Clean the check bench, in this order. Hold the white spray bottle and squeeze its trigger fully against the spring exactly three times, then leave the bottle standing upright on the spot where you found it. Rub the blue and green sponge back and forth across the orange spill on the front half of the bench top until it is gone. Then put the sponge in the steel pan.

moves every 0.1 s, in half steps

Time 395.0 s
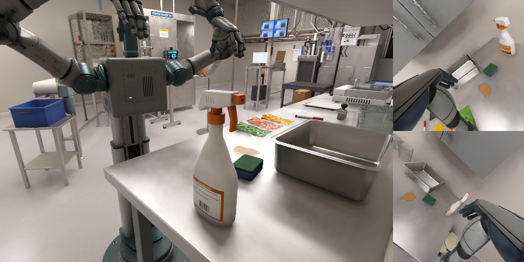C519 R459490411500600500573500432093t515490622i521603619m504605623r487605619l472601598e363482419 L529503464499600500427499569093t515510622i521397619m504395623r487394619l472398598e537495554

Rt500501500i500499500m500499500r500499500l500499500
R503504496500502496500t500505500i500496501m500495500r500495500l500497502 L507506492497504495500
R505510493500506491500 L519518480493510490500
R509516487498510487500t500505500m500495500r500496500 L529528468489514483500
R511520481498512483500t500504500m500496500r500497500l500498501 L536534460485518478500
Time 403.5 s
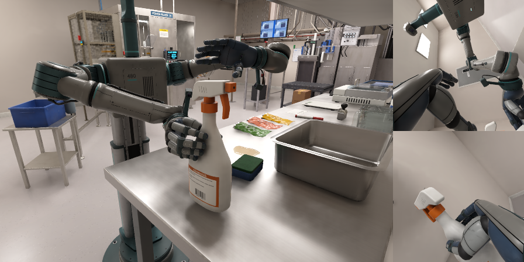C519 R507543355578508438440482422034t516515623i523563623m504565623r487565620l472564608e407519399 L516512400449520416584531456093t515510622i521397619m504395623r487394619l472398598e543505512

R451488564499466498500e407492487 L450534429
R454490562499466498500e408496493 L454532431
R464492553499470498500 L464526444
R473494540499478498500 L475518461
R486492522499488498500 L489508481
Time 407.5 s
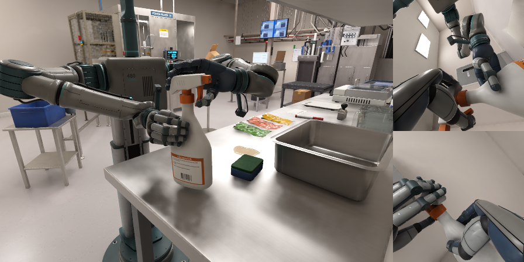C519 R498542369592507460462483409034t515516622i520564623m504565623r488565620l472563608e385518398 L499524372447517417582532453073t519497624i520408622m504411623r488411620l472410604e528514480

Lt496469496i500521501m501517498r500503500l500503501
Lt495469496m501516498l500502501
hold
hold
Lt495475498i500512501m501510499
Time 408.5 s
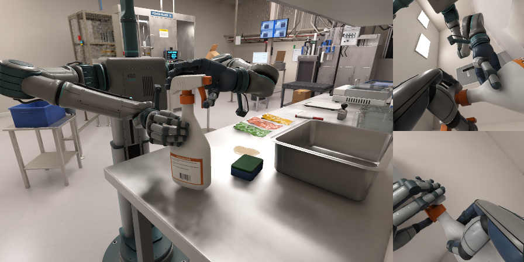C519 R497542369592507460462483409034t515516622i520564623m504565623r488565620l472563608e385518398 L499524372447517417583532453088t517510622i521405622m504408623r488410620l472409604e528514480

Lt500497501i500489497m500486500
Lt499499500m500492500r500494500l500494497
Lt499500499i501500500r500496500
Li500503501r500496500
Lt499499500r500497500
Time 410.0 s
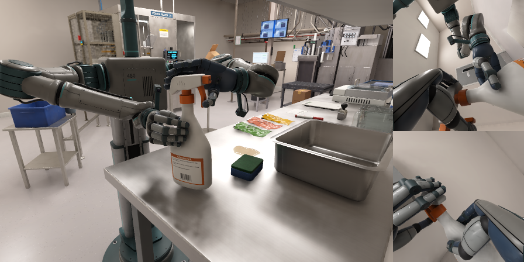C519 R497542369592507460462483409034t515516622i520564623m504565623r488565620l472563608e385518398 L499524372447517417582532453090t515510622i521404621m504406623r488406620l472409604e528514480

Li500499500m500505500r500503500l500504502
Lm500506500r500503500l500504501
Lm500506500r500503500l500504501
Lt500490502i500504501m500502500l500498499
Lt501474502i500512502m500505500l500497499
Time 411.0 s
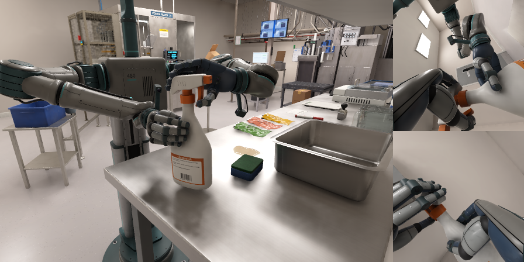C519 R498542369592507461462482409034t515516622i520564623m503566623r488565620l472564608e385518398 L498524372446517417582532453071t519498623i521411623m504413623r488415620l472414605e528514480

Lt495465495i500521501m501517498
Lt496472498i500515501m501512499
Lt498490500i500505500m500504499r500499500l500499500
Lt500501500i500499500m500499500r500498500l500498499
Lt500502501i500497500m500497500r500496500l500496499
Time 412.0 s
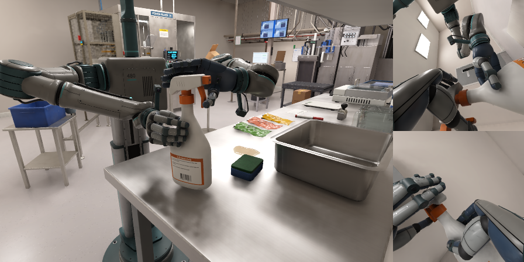C519 R497542369592507460462483409034t515517622i520565623m503566623r487565620l472564608e385518398 L499524372447517417583532453093t515511622i521395618m504395622r488397620l472403601e528514480

Li500503501
Lt500499499
hold
Lt500498500
Li500503501m500505500r500504500l500503502
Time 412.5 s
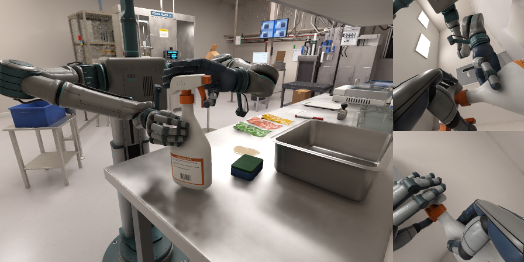C519 R497542369592507460462483409034t515517622i520565623m503566623r487565620l472564608e385518398 L499524372447517417582532453093t515511621i521398619m504397623r488397620l472400599e528514480

hold
Lm500505500l500504502
Li500502501m500505500r500503499l500504502
Li500502501m500505500r500503500
Li500503501m500505500r500504500l500503501
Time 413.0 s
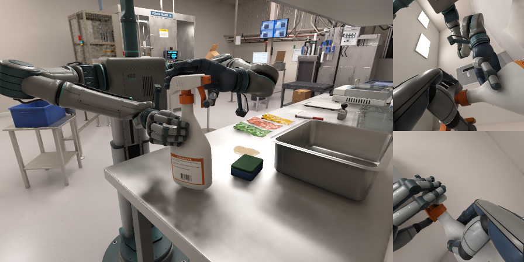C519 R497542369592507460462483409034t515517622i520565623m503566623r487565620l472564608e385518398 L499524372447517417583532453091t515510622i521402621m504406623r488403620l472406602e528514480

Li500504501m500505500r500505500l501504502
Li500505501m500505500l500502501
Li501500500m500505500r500504500
Lt500497501i500499500m500499500r500504500l500502501
Lt501482503i500506501m500503500
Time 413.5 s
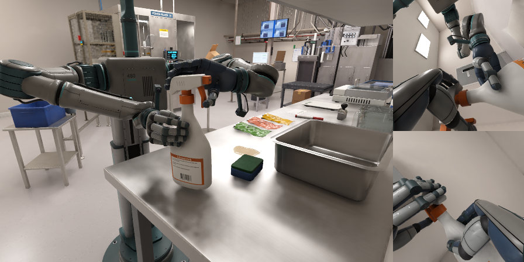C519 R497542369592507460462483409034t515517622i520565623m503566623r487565620l472564608e385518398 L499524372447517417583532453089t515510622i521405621m504409623r488410620l472410604e528514480

Lt501466502i499515502m500508500
Lt502457499i499520502m500513499
Lt500462498i499519501m500513498
Lt497467495i500523501m501518497r500504500l500503501
hold
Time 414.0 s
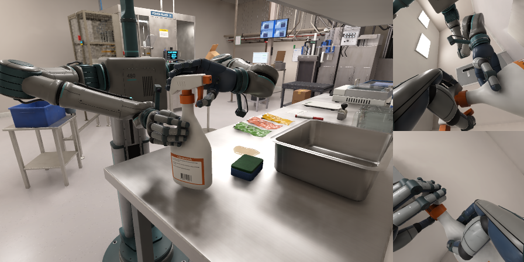C519 R498542369592507460462483409034t515517622i520565623m503566623r487565620l472564608e385518398 L499524372446517417582532453072t519498624i520410623m504412623r488413620l472413605e528514480

Lt495467495
Lt496474498i500515501m501511499
Lt498491501i500505501m500503500r500499500l500499500
Lt500500501i500499500m500498500r500498500l500498499
Lt500502501i500497500m500496500r500495500l500496499
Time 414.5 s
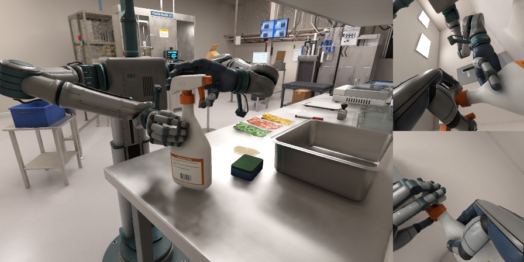C519 R497542369592507461462483409034t515517622i520565623m503566623r487565620l472564608e385518398 L499524372446517417582532453083t517507623i521407622m504410623r488413620l472412605e528515480

Lt501499501i500497499m500496500r500494500l500495498
Lt500498501i500487496m500486500r500483500l500491496
Lt500498500i500487495m500484499r500485500
Lt500499500i500491497m500490500l500493496
L501498506t500500499i501500500l499494497
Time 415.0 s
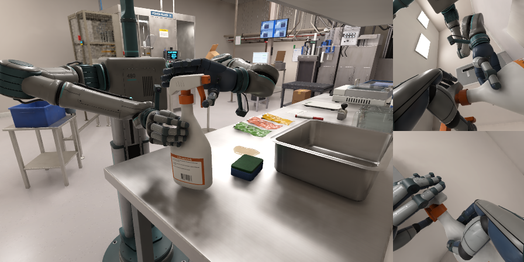C519 R497542369592507460462483409034t515517622i520565623m503566623r487565620l472564608e385518398 L499524372447517417583532453093t515510622i521393618m504394623r488395620l472401600e528514480

L515494526i500503501m500501500
L531488550t500499500i500503501
L546480573
R503496501500502500500 L555474587t500501500
R510496489500508500500 L559472589
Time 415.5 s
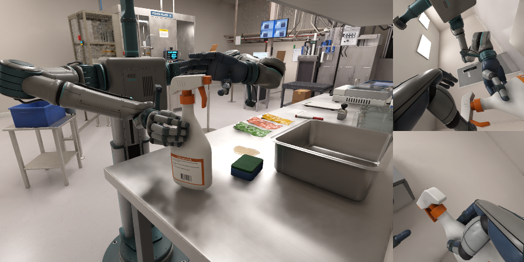C519 R498542369591507459461482410034t515517622i520565623m503566623r487565620l472564608e385518398 L509519388447517417583532454093t515509622i521396619m504395623r488395620l472398598e538511495

R521496470500518500500 L556468588
R533498453500526500500 L558466588
R540498445502532499500t504539485m501489496r500493498 L556466584
R542496444502532499500 L546472571
R539498448500530500500e579514513 L532478551
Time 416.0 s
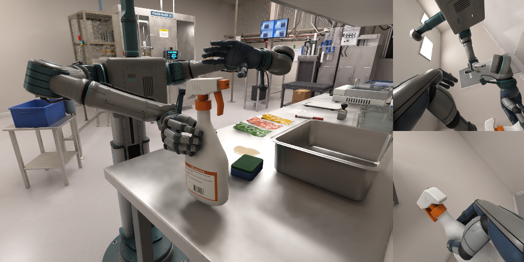C519 R507542354578507438440483422034t515517622i520565623m503566623r487565620l472564608e403518398 L523511409447517417583532454093t515510622i521396619m504395623r488395620l472398598e545508515

R530504457500524500500 L516488528
R518512469502516499500
R511518481502508499500
R505522491
R501512497
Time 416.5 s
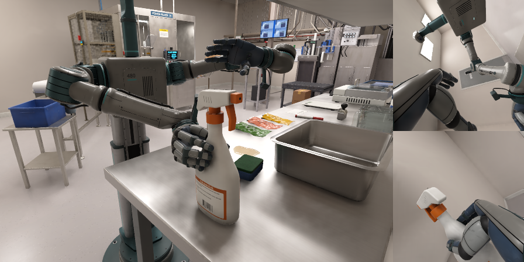C519 R511546348571507430432483429034t515517622i520565623m503566623r487565620l472564608e414523401 L524511411447517417582532453093t515510622i521396619m504395623r488395620l472398598e546508517

hold
R499502503501500502500
hold
hold
hold
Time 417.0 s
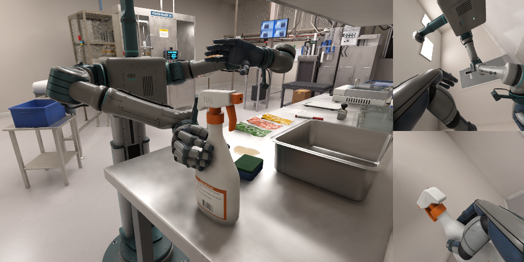C519 R511546348571507430432482429034t516517622i520565623m503566623r487565620l472563608e415523401 L524510411446517417582532453093t515510622i521396619m504395623r488395620l472398598e546508517

Rt502539485l499498500
hold
hold
L502500499
hold
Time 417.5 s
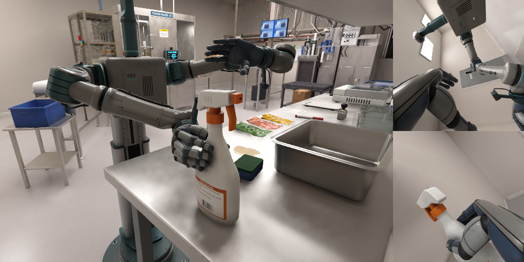C519 R511546348571507430432482429034t516517622i520565623m503566623r487565620l472563608e415523401 L524510411446517417582532453093t515510622i521396619m504395623r488395620l472398598e546508517

hold
hold
R498504501t500521495i501489498m501495498r500497499l499500500
Rt499500500i499500500m499500500r500501500l499500500
Rt500498500i499502500m500502500r500502500l501501500
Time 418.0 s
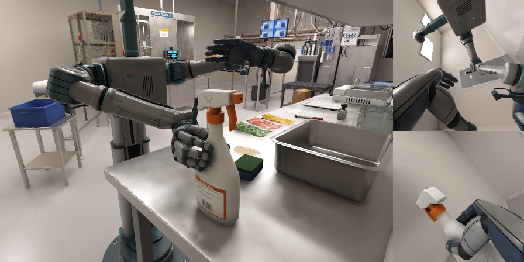C519 R511546348571507430432482429036t516515623i520565623m503566623r487566620l471563608e415523401 L524510411446517417582532453093t515510622i521396619m504395623r488395620l472398598e546508517

Rt500497499i499505500m500504500r500504500l500504500
Rt499494499i500511500m500512500r500513500l500512499
Rt498484498i501523499m500522499r500521500l498526496
Rt498477498i501526498m501520500r501522500l500525494
Rt499484499i501518498m501518499r501519499l501515496
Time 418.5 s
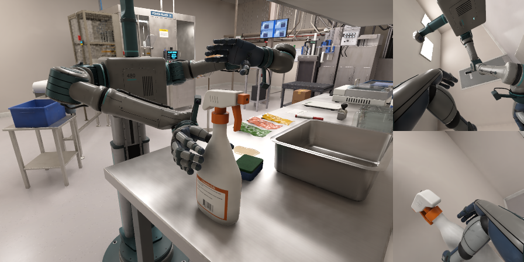C519 R511547348571507430432483429083t515493621i520593622m504590623r487590620l471590604e415523401 L524510411446517417582532453093t515510622i521396619m504395623r488395620l472398598e545508517

Rt500499501l501509496
Rt500506501r500505499
Rt500506501i501500500m500501500r500501500
Rt500503500
hold
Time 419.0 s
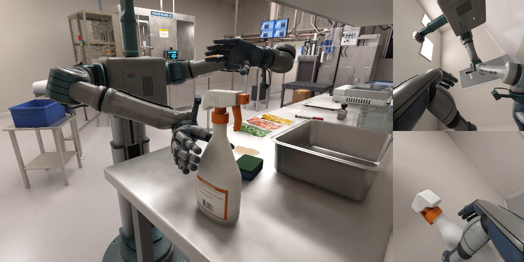C519 R511547348571507430432483429084t515497622i521596621m504597623r488598619l472597601e414523401 L524510411446517417582532453093t515510622i521396619m504395623r488395620l472398598e546508517

hold
hold
R502500499
R502502499
R502502499
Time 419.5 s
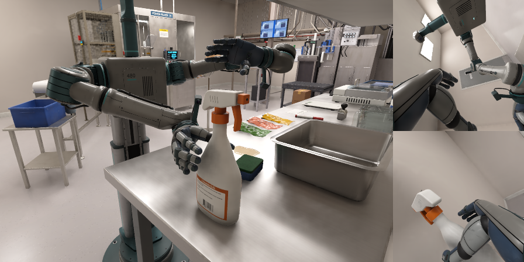C519 R511547348571507430432483429084t515498622i521596621m504597623r488598619l472597601e415523401 L524510411446517417582532453093t515510622i521396619m504395623r488395620l472398598e546508517

hold
hold
hold
R479498521
R456496543
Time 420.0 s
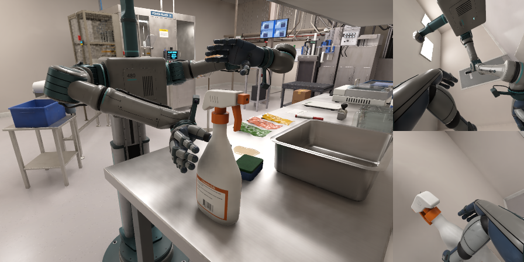C519 R509547351572507431432483428084t515498622i521596621m504597623r488598619l472597601e413522401 L524511411446517417582532453093t515510622i521396619m504395623r488395620l472398598e545508517

R443492556
R435490558e456470492
R425488552e443470492
R418486537e435472494
R405480519e416474496 L499498498
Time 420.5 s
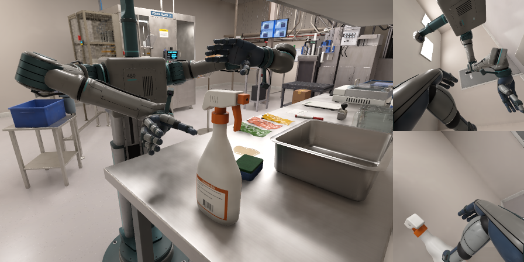C519 R489544364572508431432483428084t515498622i521596621m504597623r488598619l472597601e399514398 L524510411446517417582532453093t515510622i521396619m504395623r488395620l472398598e545508517

R395478504e396478501
R391476491e384492509
R398476483e386504517
R416478483497502499500e403508520
R438486488 L500502500
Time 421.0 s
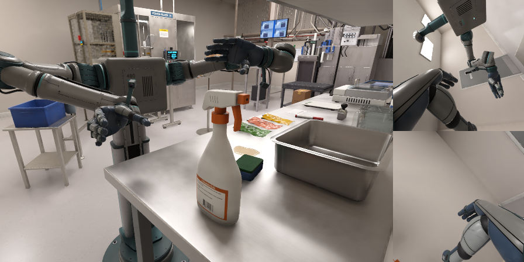C519 R463538361571507430432483429084t515498622i521596621m504597623r488598619l472597601e370512401 L524510411446517417582532453093t515510622i521396619m504395623r488395620l472398598e545508517

R469494495
R490498498500500500500
hold
hold
L499506498505492502500t500494500i500505501m500506500r500505500l500503502
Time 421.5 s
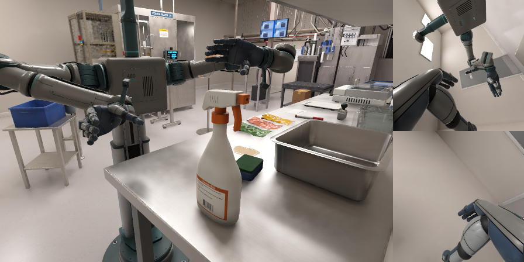C519 R461537360571507430432482429084t515498622i521596621m504597623r488598619l472597601e365513403 L524510411447517417583532454093t515510622i521397619m504395623r488395620l472398598e545508517

L500512496510482506500
L501516497511474510500t500495500i500503501m500506500l500503502
L501520497512470512500i500504501m500501500r500503500l500503502
L500520496513468514500t500498500i500503501m500502500r500503500
L501522493513468514500i500502501e501498544
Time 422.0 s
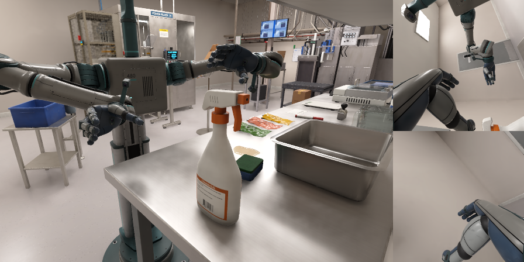C519 R461537361571507430432482429084t515498622i521596621m504597623r488598619l472597601e365513403 L525515409468523408587545481085t515503622i521403621m504402623r488402620l472403601e547509527

L501520493513468514500
L499520494515468513500
L499522494515468513500
L501520493514468515500
L501520493514468515500
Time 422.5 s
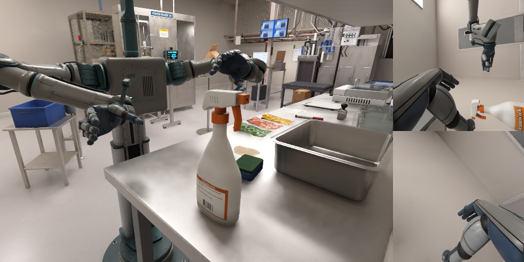C519 R461537361571507430432482429084t515498622i521596621m504597623r488598619l472597601e366513403 L526521407492533406581557513084t515502622i521404621m504403623r488403620l472404601e547509537

L500520491515468513500
L500520491515468513500
L497520490513468514500
L497520490514468515500
L497522490516468515500
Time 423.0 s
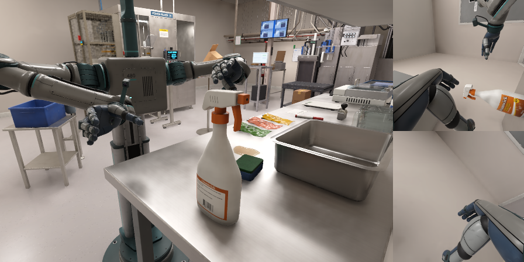C519 R461537361571507430432483429084t515498622i521596621m504597623r488598619l472597601e366513403 L526527404514546412564563543084t515502622i521404621m504403623r488403620l472404601e547513540

L500520491516468515500e507560492
L503520492515468513500e506552490
L505518491513468514500e504524485
L502518490511468514500e503506479
L501518488513468514500e502502468
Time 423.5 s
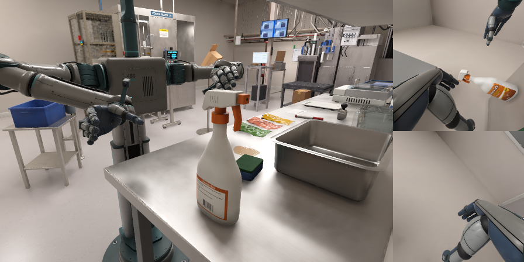C519 R461537361571507430432482429084t515498622i521596621m504597623r488598619l472597601e366513403 L527533402531560427539562568084t515502622i521404621m504403623r488403620l472404601e548523537

L500518487515468513500
L501520488515468513500
L501520488515468513500
L501520488515468513500
L501522488516468515500
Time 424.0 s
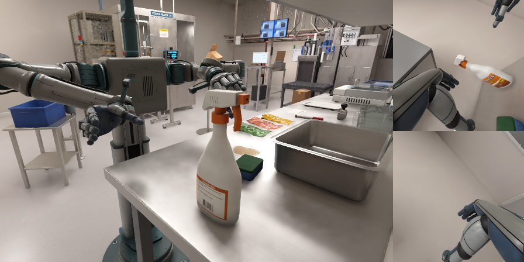C519 R461537361571507430432483429084t515498622i521596621m504597623r488598619l472597601e366513403 L528539400541574447509555583084t515502622i521404621m504403623r488403620l472404601e548521525

L501520488516468515500
L503522488515468513500
L503520488515468513500e489490445
L503520488515468513500
L503520488515468513500
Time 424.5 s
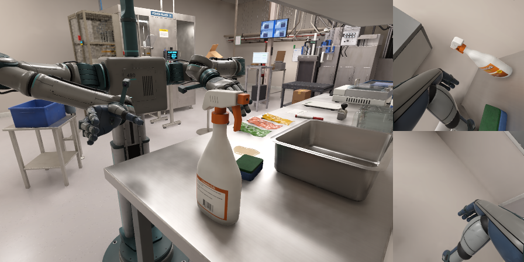C519 R461537361571507430432482429084t515498622i521596621m504597623r488598619l472597601e366513403 L529545397543585471477542588084t515502622i521404621m504403623r488403620l472404601e546517511

L503520488515468513500
L503520488515468513500
L504520489515468513500
L506520488516468515500
L505520487514470515500
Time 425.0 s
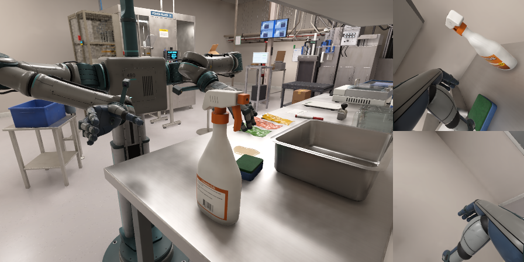C519 R461537360571507430432483429084t515498622i521596621m504597623r488598619l472597601e366513403 L530551395536593495447525581084t515502622i521404621m504403623r488403620l472404601e540512497

L505520487513468514500
L505522487515468513500
L506522488515470513500e467500454
L506520488514472511500e467502458
L505516491511476510500e472504465
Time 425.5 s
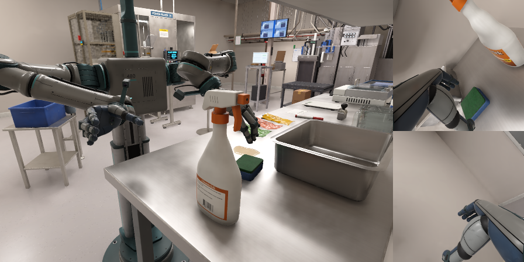C519 R461537360571507430432483429084t515498622i521596621m504597623r488598619l472597601e365513403 L531557393523596516424507564084t515502622i521404621m504403623r488403620l472404601e531511485

L502510495508482507500
L501506497
hold
L500500500500500500500
hold
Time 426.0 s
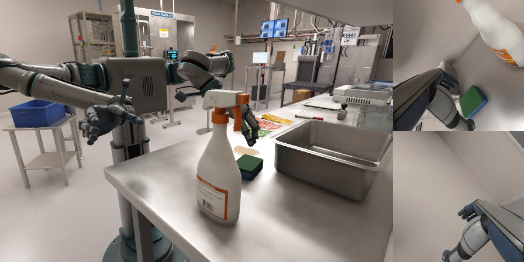C519 R461537361571507430432482429084t515498622i521596621m504597623r488598619l472597601e366513403 L531558392519596520420503560084t515502622i521404621m504403623r488403620l472404601e528511481

L502502499i500499500m500501500r500502500l500502501
L510512497497508504500t500493500i500502500m500503500
L517524494495516507500t500498500m500502500
L525532492494522510500t500492501i500503501m500503501
L526534490493524512500t500502500i500500501m500500501
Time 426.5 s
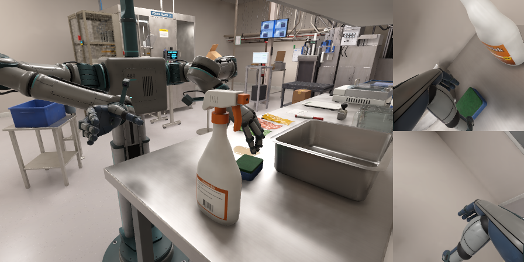C519 R461537361571507430432482429084t515498622i521596621m504597623r488598619l472597601e365513403 L534563391517597516426502568077t515498622i521406621m504405623r488405620l472406602e532516484

L524538490493522512500m500499500
L521542492494520510500
L513544494495514507500
L507548497
L504546498498502501500
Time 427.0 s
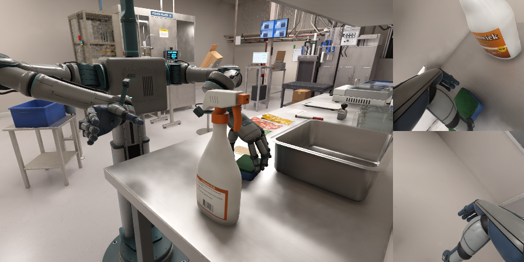C519 R461537361571507430432482429084t515498622i521596621m504597623r488598619l472597601e365513403 L539575389511599509437500578080t515500622i521405622m504405623r488405620l472406602e536525489

L500540500e501524502
L500522500e500516500
L500510500e499508498
L500500500
hold
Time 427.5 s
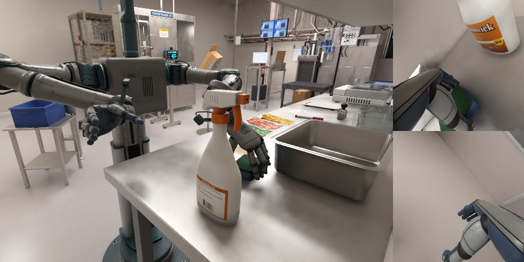C519 R461537361571507430432483429084t515498622i521596621m504597623r488598619l472597601e365513403 L539580389511599509437500578080t515500622i521405622m504405623r488405620l472406602e536528490

Lt500494500i500506501m500506500r500505500l500505502
Lt500488500i500512501m500512500r500511500l501510504
Lt500489500m500512500r500511500l501510503
Lt500491500i500508500m500512500r500511500l500510503
Lt500493500i500508500m500505500r500504500l500503501
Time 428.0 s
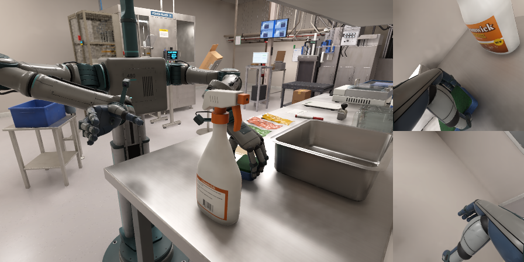C519 R461537361571507430432483429084t515498622i521596621m504597623r488598619l472597601e366513403 L539580389511599509437500578059t515491622i521416623m504418623r488417620l472417606e536528490

Lt500493500m500505500r500505500l500502500
Lt500495500i500503501m500501500r500506500l500504501
Lt500494499i500507500m500505499r500507500l500507501
Lt501487498i499511500m500507499r500506500
Lt501482497i499513499m500508499
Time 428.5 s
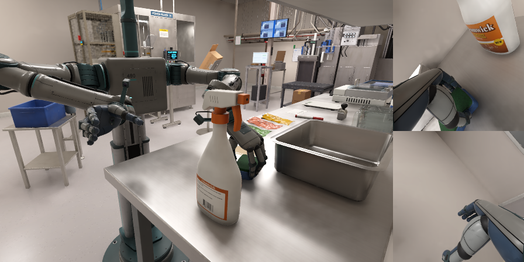C519 R461537361571507430432482429084t515498622i521596621m504597623r488598619l472597601e366513403 L539580389511599509437500578048t516486622i521423623m504423623r488426620l473425607e536528490

L497498504t501481497i499513499m500508499r500505500l500503500
L489488523i500511499m500508499r500506499l500505500
L485480547t500489498i500509499r500506499l500505500
L504480569t500492498r500507499l500505500
L527486583t500494499i500505499m500504500r500506500l500504500
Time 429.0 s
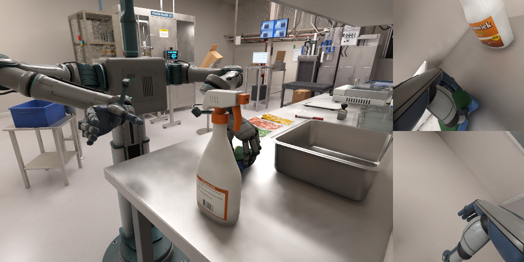C519 R461537360571507430432483429084t515498622i521596621m504597623r488598619l472597601e365513403 L538576400511599508437501578037t516481622i521429623m504429622r488432619l473432607e541526497

L545494578t499496500e534500579
L549502561t499496500i500503500e522510569
L532504534t499495499l500501500
L511502510t500494499r500503499
Lt500494499l500501500
